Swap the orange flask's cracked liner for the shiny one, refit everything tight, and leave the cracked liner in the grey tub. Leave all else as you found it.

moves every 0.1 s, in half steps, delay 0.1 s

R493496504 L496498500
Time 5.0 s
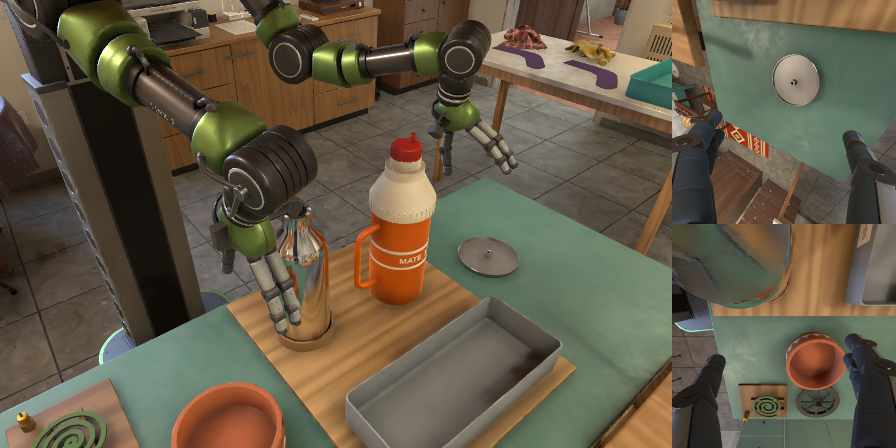C536 R472617369500600500568500427126t500425646i512574647m488574647e419525402 L569616456543588478442545568126t500575645i512426647m488426647e480573498

R496496502501496497500 L490500499494500501500
R502496499501488493500 L478506494481500503500
R510494497501476486500 L456514490463498507500
R519490494501464481500 L431520485445498512500
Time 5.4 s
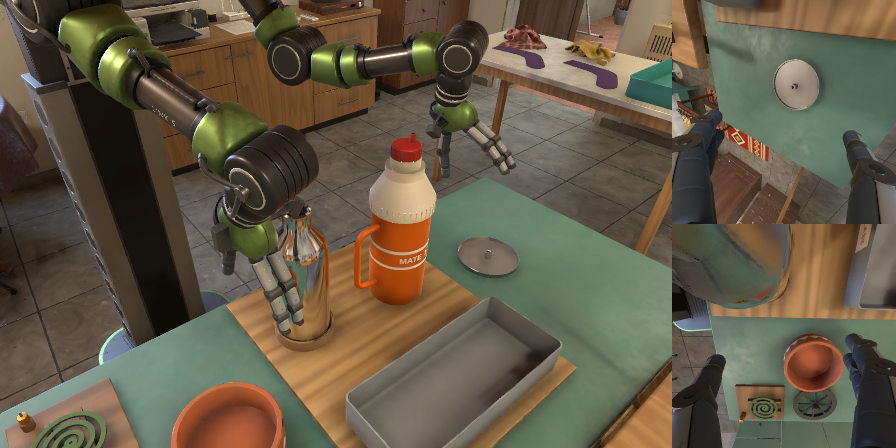C536 R473617368503600501572498431126t500425646i512574647m488574647e419526402 L566618454541586470441550564126t500575645i512426647m488426647e478576501

R528484494503450476500e492542511 L402520483430496518500
R534480495501436472500e492562515 L380518484422494524500
R538474500500424470500e499538514 L363514483420492532500
R541470505500416470500e506510515 L355510485419490540500
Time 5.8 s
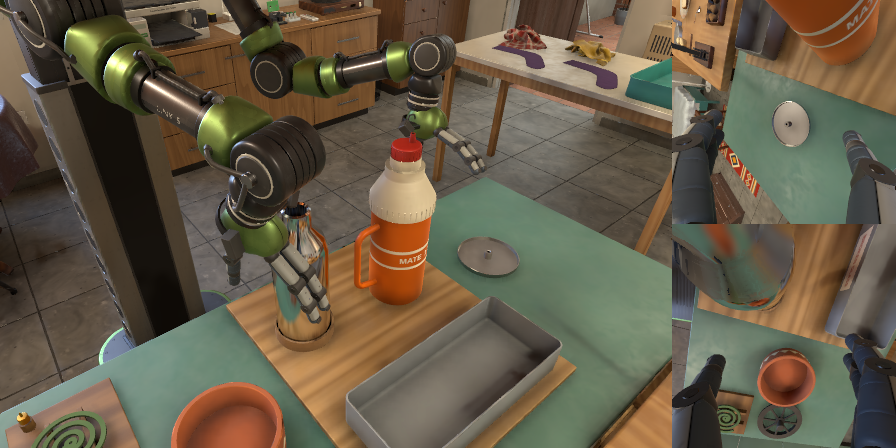C536 R480614367517598506590487459126t500425646i512574647m488574647e417533404 L548621451533571438432564536126t500575645i512426647m488426647e463587513

R544462510499412473500 L352508487423488547500
R544456515497408477500 L352506487426486552500
R544450522494408481500 L354504486431482558500
R539448529491406484500 L356506487436480562500
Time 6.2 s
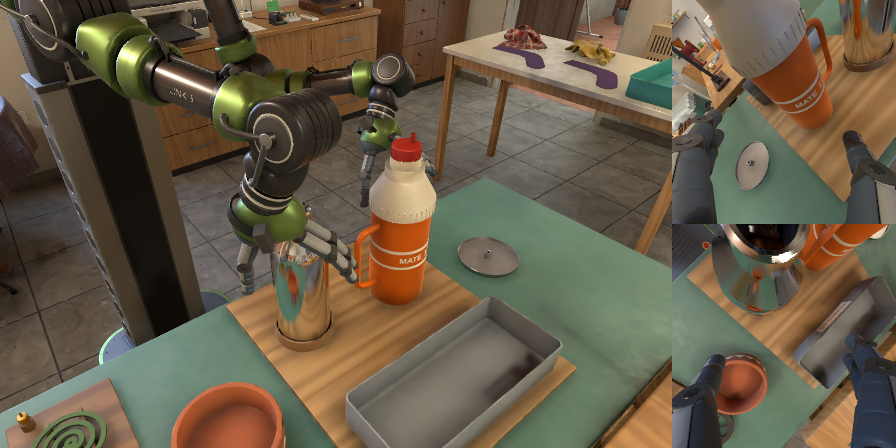C536 R488608368525596515596474504126t500425646i512574647m488574647e419532406 L526622448524549416416554508126t500575645i512426647m488426647e448594521

R535442535489406488500 L364506490441482564500
R533438544486406492500 L375506493448482563500
R533432553482406496500 L397506495457486555500
R532430562479408500500 L423504496469488544500
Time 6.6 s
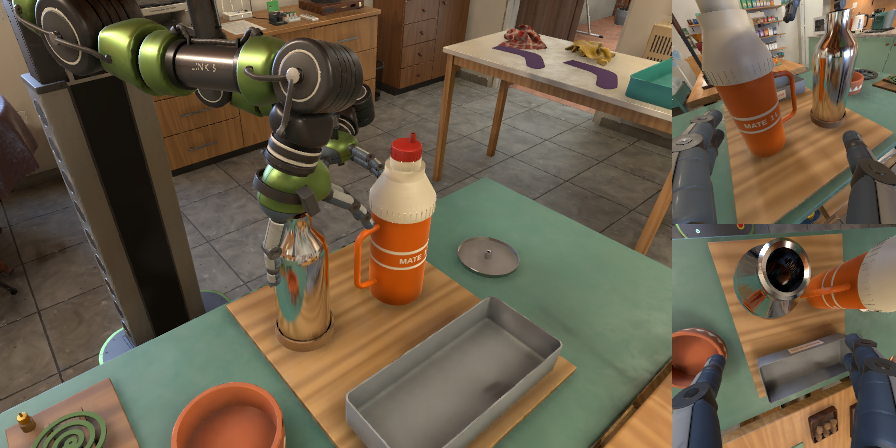C536 R495599374521595522577470556126t500425646i512574647m488574647e420538412 L503622446520527406403518484126t500575645i512426647m488426647e429597528

R530424577477408503500 L453502498480494527500
R529422591475410504500
R524420607474412507500 L491500500496500505500
R517422623474418507500
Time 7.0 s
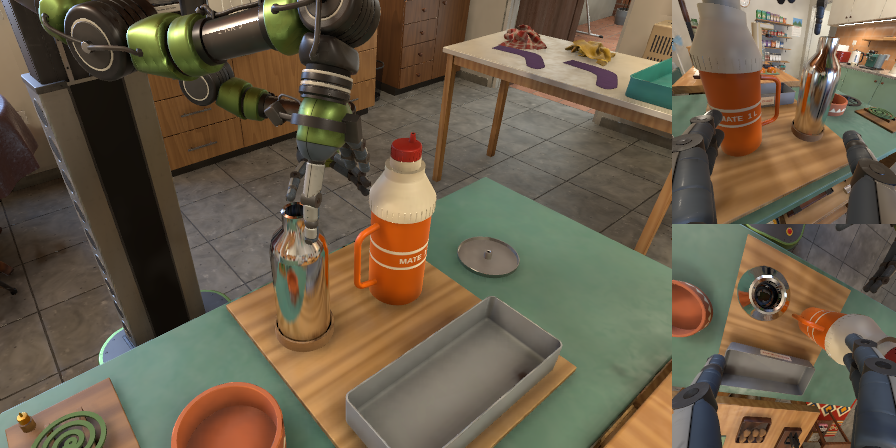C536 R501584390507599515531483594126t500425646i512574647m488574647e423546426 L496623445520519404402500479126t500575645i512426647m488426647e421597531

R507428626476430506500
R497436620480444504500
R490448603486456503500
R488460586490468503500
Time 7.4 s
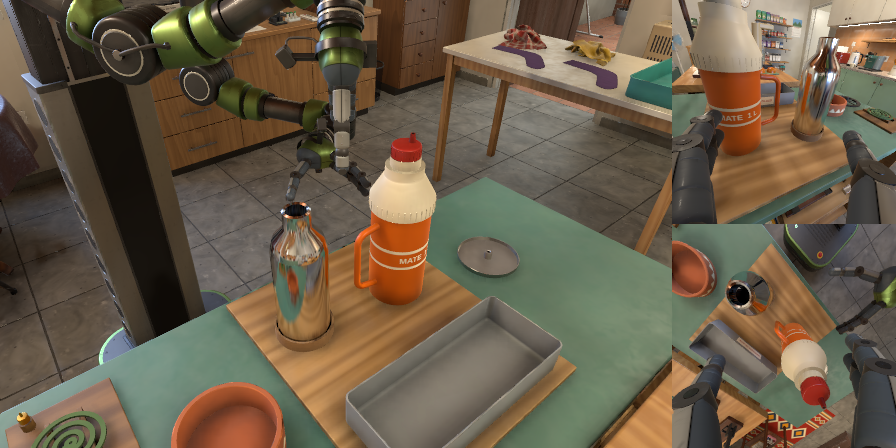C536 R502573410501600503494497600126t500425646i512574647m488574647e423552440 L496623445520519404402500479126t500575645i512426647m488426647e421597531

R488470566494478501500
R488478550496484500500
R489486531
hold
